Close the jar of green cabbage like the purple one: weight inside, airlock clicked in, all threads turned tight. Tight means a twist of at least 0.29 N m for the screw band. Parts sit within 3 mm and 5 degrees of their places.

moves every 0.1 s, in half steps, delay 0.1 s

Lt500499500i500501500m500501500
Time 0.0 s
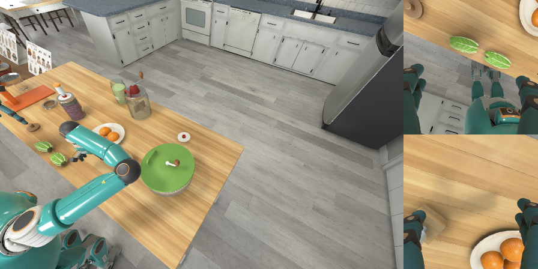C551 R376694357500600500402500519126t500425646i512574647m488574647e440647320 L288651382500600499598500482126t500575645i512426647m488426647e223612351

R504496497 L495504504t500491500i500509500m500509500
R507490495 L490510510t500488500i500512500m500512500
R516476488 L476524524t500489500i500511500m500511500
R526462480 L464538538501500503500t500492500i500511500m500511500
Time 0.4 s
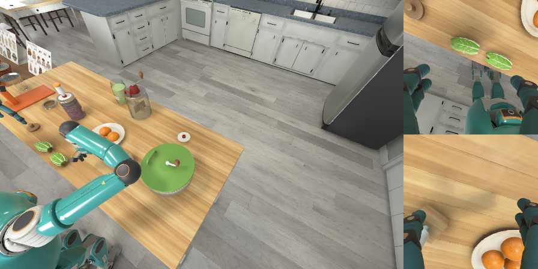C551 R377693356500600500402500519126t500425646i512574647m488574647e441647319 L286652383500600499598500482112t500565646i512436647m488436647e223613351

R536450474 L450550551t500493500i500511500m500511500
R545440467 L443558560t500494500i500511500m500511500
R545438467 L436564566501500503500t500494500i500511500m500511500
R538446471 L436564566t500494500i500511500m500511500e478528504
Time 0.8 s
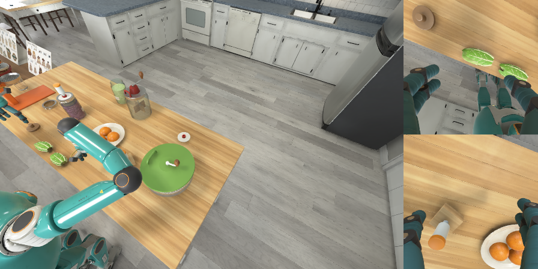C551 R386681350499600500402500519126t500425646i512574647m488574647e444643310 L275664394499600499598501482091t500557646i512449647m488449647e217620352

R529462479 L438564566t500493500i500511500m500511500
R518476487501500498500 L438564566501500503500t500492500i500511500m500511500
R510486494 L435566567503500504500t500491500i500512500m500512500
L436564566t500491500i500512500m500512500
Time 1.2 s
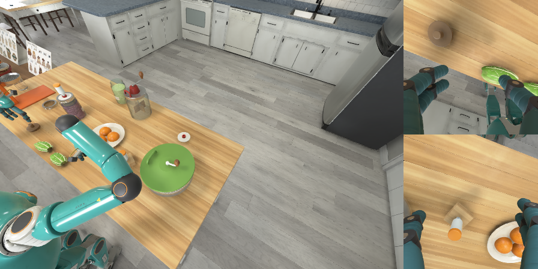C551 R391674346500600501402500518126t500425646i512574647m488574647e447640302 L261678408497600499598503482069t500548646i512462647m488462647e213626354

L441558559501500503500t500491500i500512500m500512500
L450552552501500503500t500490500i500506500m500506500
L462540541t500489500i500505500m500505500
L475526525t500488500
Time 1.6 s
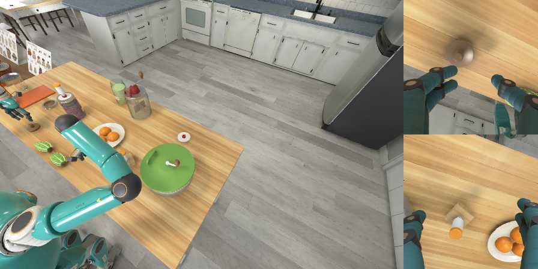C551 R392673346500600500402500519126t500425646i512574647m488574647e447640302 L248690420495600500598505482046t500537646i512473647m488473647e212633357

L488512514502500501500t500496499i500505499m500505499
Lt500487496i500511497m500511497
L500500500t500496499i500502499m500502499
Lt500489497i500505498m500505498
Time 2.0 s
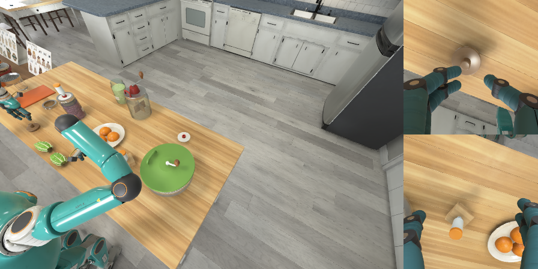C551 R392673346500600500402500519126t500425646i512574647m488574647e447640302 L246693423495600501598505482027t500525644i512481645m488481645e213634358

Lt500502501i500495501m500495501
L497506501
L496514500t500504502e499496497
L491528500
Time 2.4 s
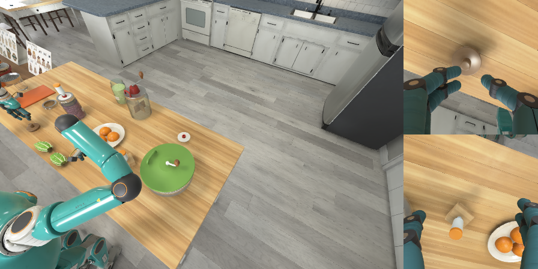C551 R392673346500600500402500519126t500425646i512574647m488574647e447640302 L245693423495600501598505482029t500524645i512478646m488478646e212635358

L487540502
L485550503
L489548503
L495540502
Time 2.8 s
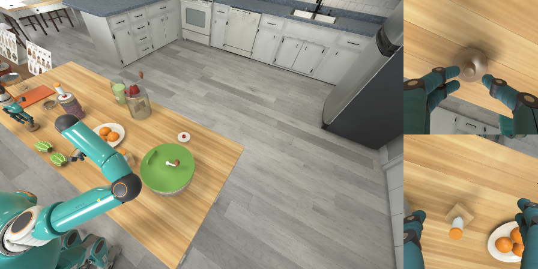C551 R392673346500600500402500519126t500425646i512574647m488574647e447640302 L243702423495600501598505482031t500525645i512477646m488477646e211636358

L498528499
L501516498
L500506500
hold
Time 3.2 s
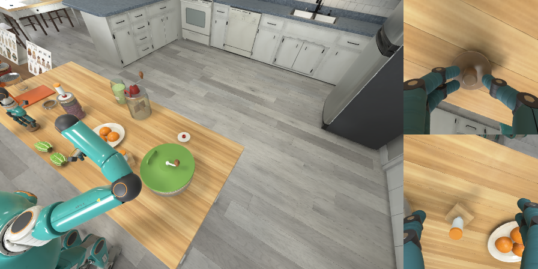C551 R392673346500600500402500519126t500425646i512574647m488574647e447640302 L243708423495600501598505482031t500525645i512477646m488477646e210639358

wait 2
Lt500495500i500504500m500504500
L500502500
Lt500495500
Lt500495500i500504500m500504500
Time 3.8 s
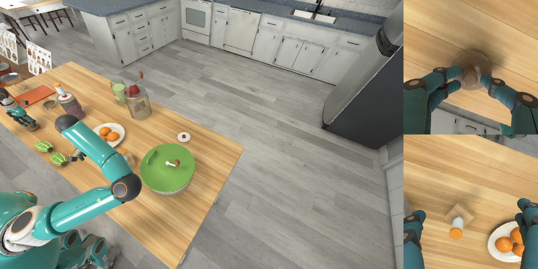C551 R392673346500600500402500519126t500425646i512574647m488574647e447640302 L242708423495600501598505482025t500521645i512479646m488479646e210639358

Lt500495500i500504500m500504500
Lt500495500
Lt500501500i500504500m500504500
Li500504501m500504501
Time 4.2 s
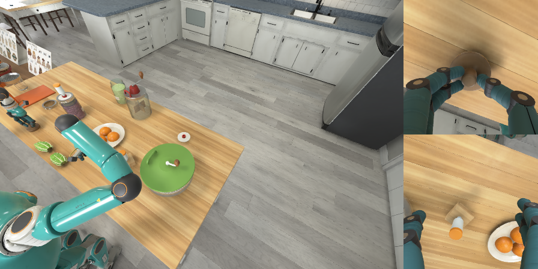C551 R392673346500600500402500519126t500425646i512574647m488574647e447640302 L242708423495600501598505482016t500516646i512483646m488483646e210639358

Lt500498499i500499500m500499500
Lt500492498i500503499m500503499
Lt500487496i500506497m500506497
Lt500487495i500510496m500509496
hold
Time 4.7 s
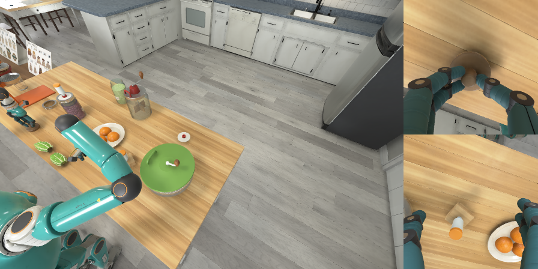C551 R392673346500600500402500519126t500425646i512574647m488574647e447640302 L242708423495600501598505482013t500515645i512484647m488484646e210639358

Lt500488495i500510496m500510496
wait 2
L500488500
L503474499
L514458494
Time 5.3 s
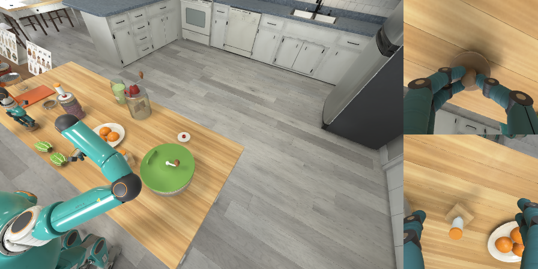C551 R392673346500600500402500519126t500425646i512574647m488574647e447640302 L242706423495600501598505482012t500514645i512485646m488485646e210639358

L529446484
L552440471
L572440463e517470498
L583442458e524468501
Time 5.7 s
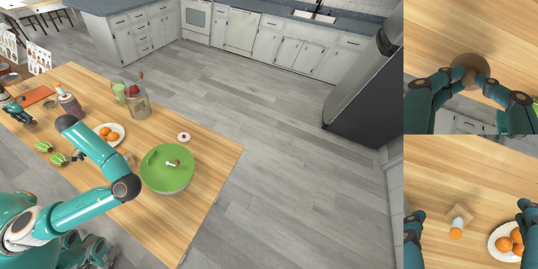C551 R392673346500600500402500519126t500425646i512574647m488574647e447640302 L251695419495600501598505482012t500514645i512485646m488485646e211635357

L585446455e529468504
L589450452500500500500e533468506
L589454452e539468507
L591452453
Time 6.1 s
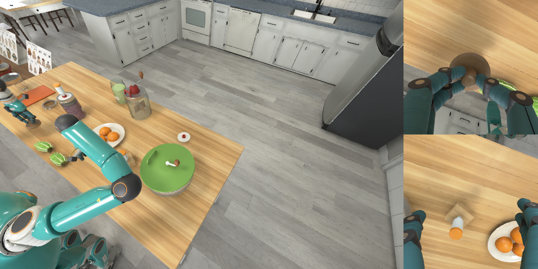C551 R392673346500600500402500519126t500425646i512574647m488574647e447640302 L270684410495600501598505482012t500514645i512485646m488485646e217628358

L591454453
L591454453
L589458452
L591458453e563466504
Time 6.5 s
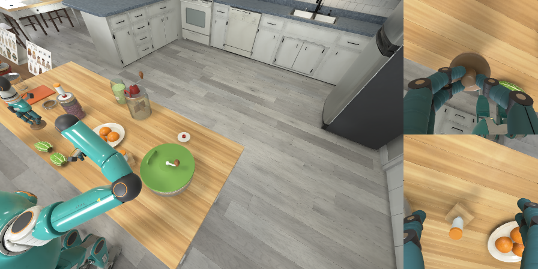C551 R392673346500600500402500519126t500425646i512574647m488574647e447640302 L289674400494600501598506482012t500514645i512485646m488485646e228622360

L591460453e568464500
L592460451
L592460451
L591458453
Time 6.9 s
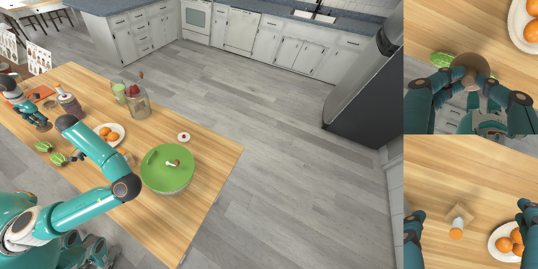C551 R392674346500600500402500519126t500425646i512574647m488574647e447640302 L309665390494600501598506482012t500514645i512485646m488485646e242615361

L592460451
L592462451e584474483
L589464452e585476477
L582466457
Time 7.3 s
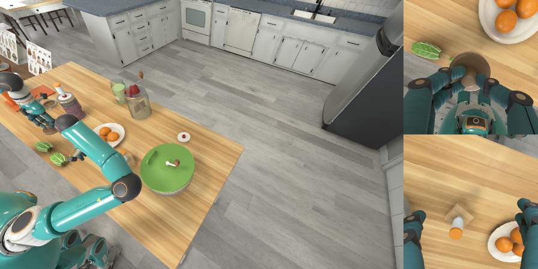C551 R392673346500600500402500519126t500425646i512574647m488574647e447640302 L329657380494600501598506482012t500514645i512485646m488485646e260609359

L569472464
L547478475
L526486485
L510492494
